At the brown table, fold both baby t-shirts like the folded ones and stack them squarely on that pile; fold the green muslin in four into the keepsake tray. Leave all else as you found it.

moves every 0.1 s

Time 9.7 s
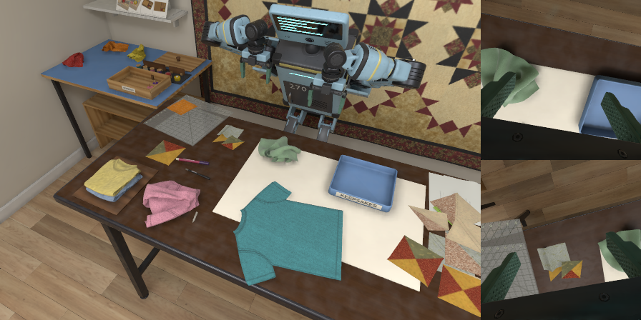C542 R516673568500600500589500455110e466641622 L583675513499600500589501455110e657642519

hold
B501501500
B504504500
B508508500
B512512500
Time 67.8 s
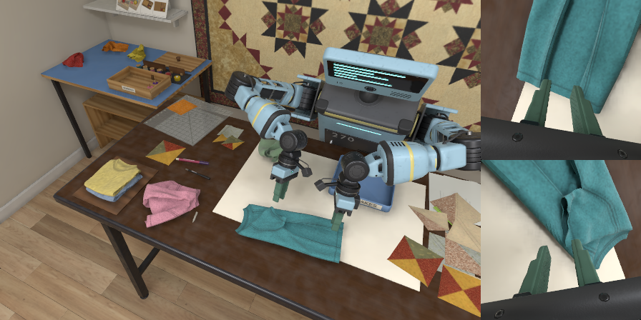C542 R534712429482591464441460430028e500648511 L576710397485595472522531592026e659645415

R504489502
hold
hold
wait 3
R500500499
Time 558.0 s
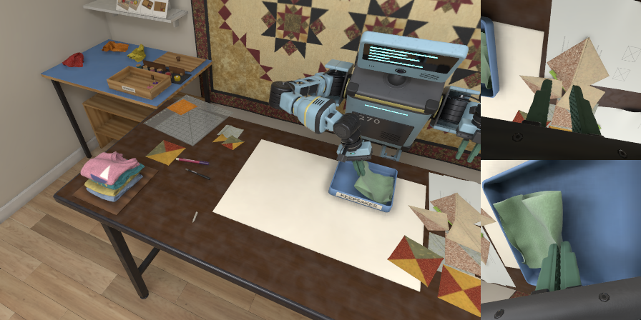C542 R614713459541589481420545538003e541668528 L687681445493599489589501454024e760659452

R491508505500500501500
R491507505
R492507504501500501500
R492507504
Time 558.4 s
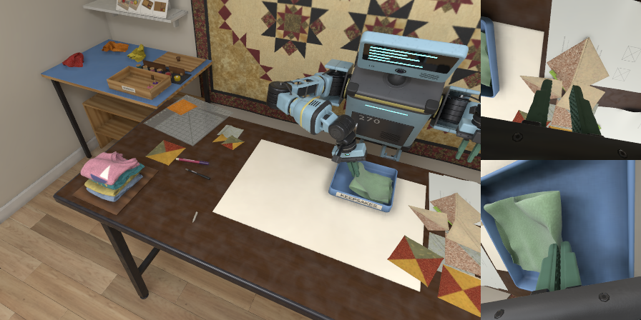C542 R610717461540590481419544539003e539669530 L687681445493599489589501454024e760659452

R492507503
R493506503
R494505503500500501500
R495505503
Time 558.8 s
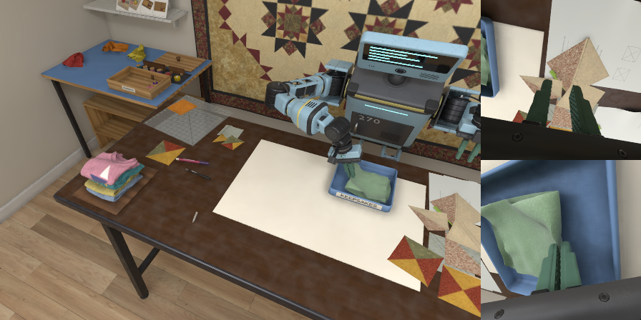C542 R607719463539590482419543539003e537671532 L687681445493599489589501454024e760659452

R497503502
hold
R500500500
hold
R499501500
R496502502
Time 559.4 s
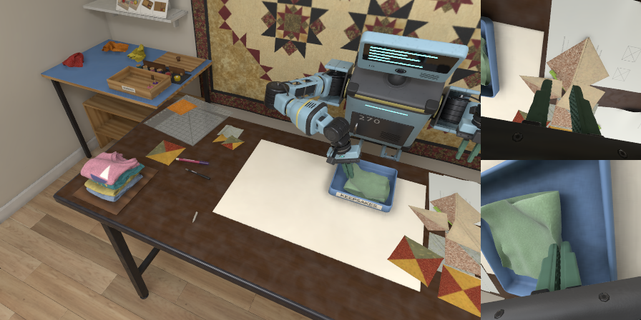C542 R606720463539590482418543539003e537671533 L687681445493599489589501454024e760659452

R493504503
R492505504e495500508
R492505504
R495502503
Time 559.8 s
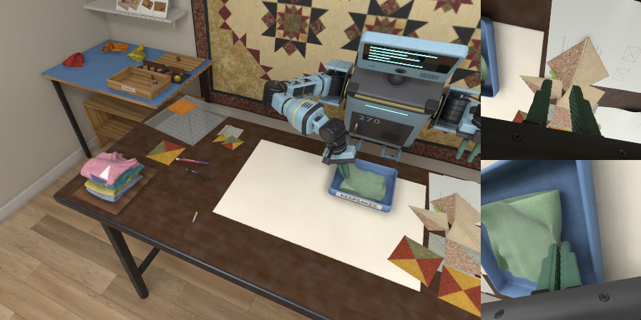C542 R603722465539590481419543539003e535672536 L687681445493599489589501454024e760659452

hold
R499501500
hold
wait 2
R500500500500500500510
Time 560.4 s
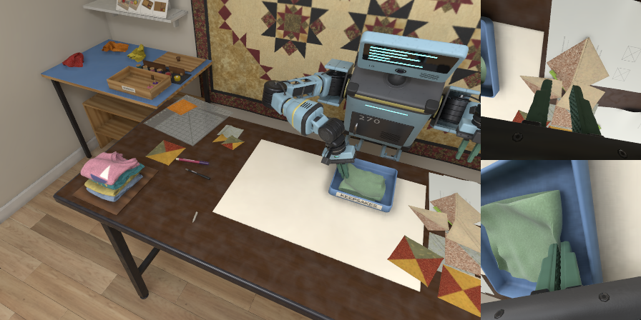C542 R603722465539590481419543539006e535672536 L687681445493599489589501454024e760659452

R500500500500500500506
hold
hold
R501499499500500500508
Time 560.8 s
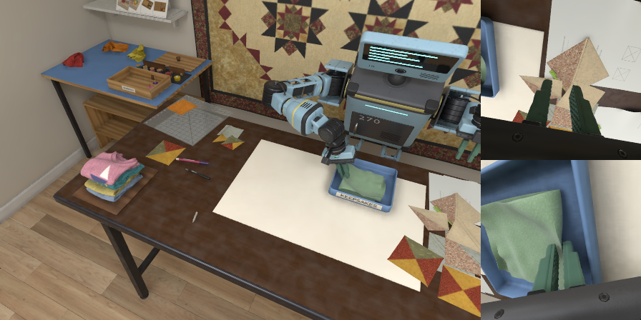C542 R603722465539590481419543539009e535672536 L687681445493599489589501454024e760659452

hold
hold
hold
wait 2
R500495500500500501500
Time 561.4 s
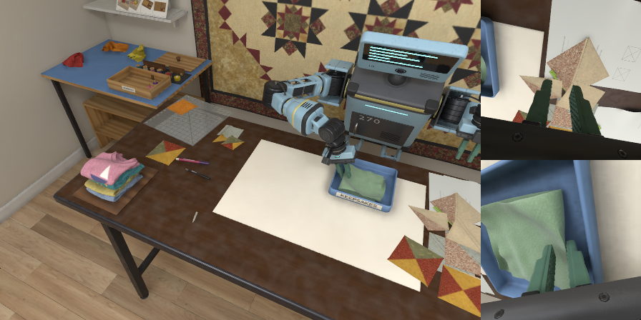C542 R603722465539590482418543539016e535672536 L687681445493599489589501454024e760659452

R500489501501500501504
R500485501501500502500
R500483500501500502504
R500482500501500502500
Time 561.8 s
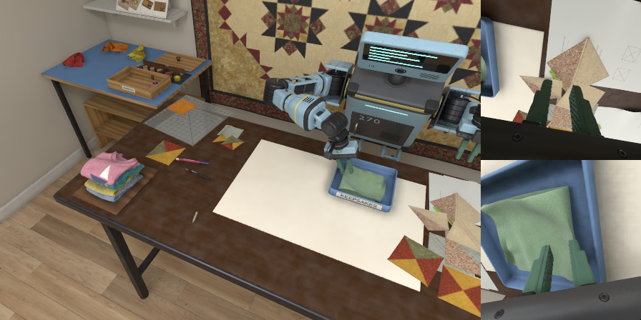C542 R603715465536592483417540539022e536668535 L687681445493599489589501454024e760659452

R500481501502500503504
R500480502502500503500
R501478503502500504503
R501478504502500504500
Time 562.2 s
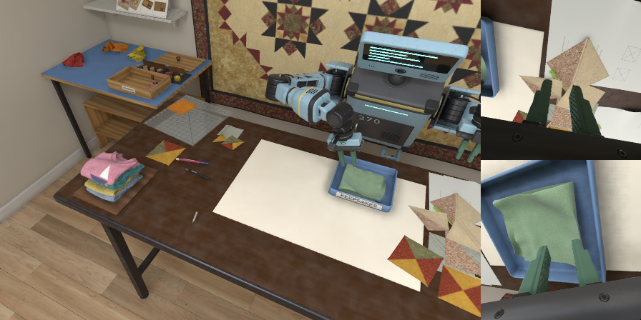C542 R603706466531594485415535540029e538663534 L687681445493599489589501454024e760659452

R502478505502499504503
R502478506502499504500e506482500
R502478507502500504503
R502479507502500504500
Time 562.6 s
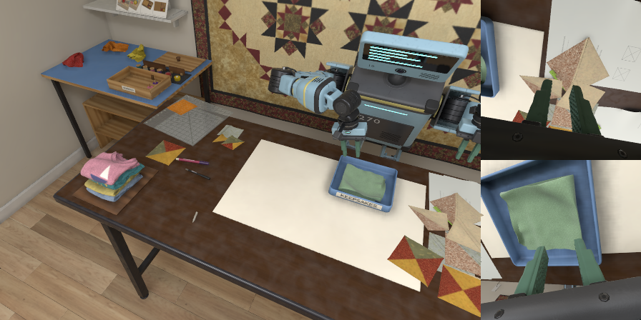C542 R604696469525596488413528541035e541655534 L687681445493599489589501454024e760659452

R502481507502500504503
R502483507502500504500
R503484507502500503500
R503486506502500503500
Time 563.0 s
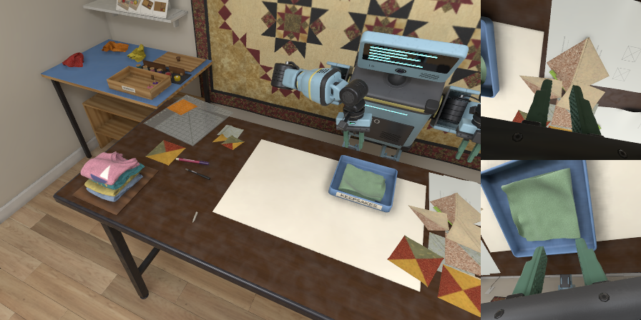C542 R605688472520597491412522542038e543650534 L687681445493599489589501454024e760659452

R502489505501500503500
R501494503
R500498502501500500503
hold
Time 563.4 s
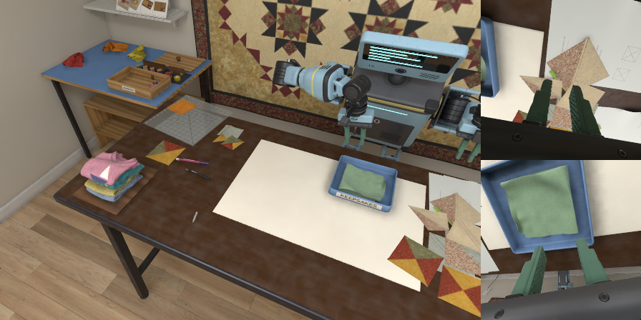C542 R605686473518598492411520542041e545647534 L687681445493599489589501454024e760659452

R500500500500500500500
hold
hold
hold
hold
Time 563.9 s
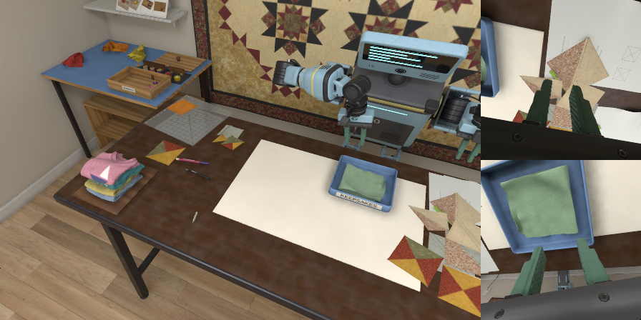C542 R605686473518598492411520542041e545647534 L687681445493599489589501454024e760659452

hold
hold
hold
hold
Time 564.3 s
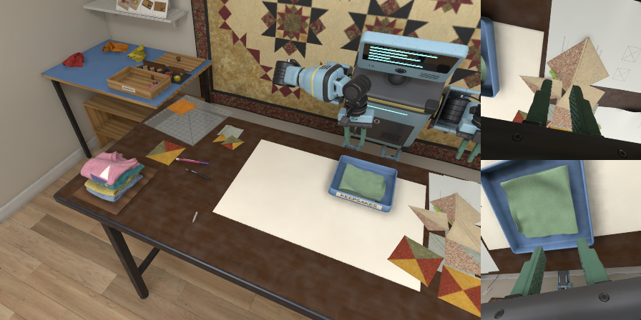C542 R605686473518598492411520542041e545647534 L687681445493599489589501454024e760659452

done
